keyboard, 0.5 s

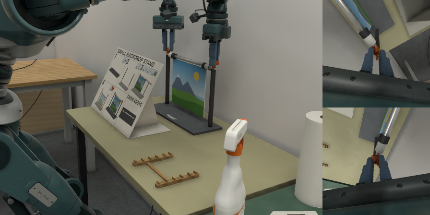R 173 232 1188, 0 100 0, 47 0 88, 14. L 31 230 1439, 2 100 1, -95 2 30, 13. Base. Camera 465, 1 31 95, 100 -2 0

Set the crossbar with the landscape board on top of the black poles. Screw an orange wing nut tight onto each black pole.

R> e58 x3 L> i1 e59 x3
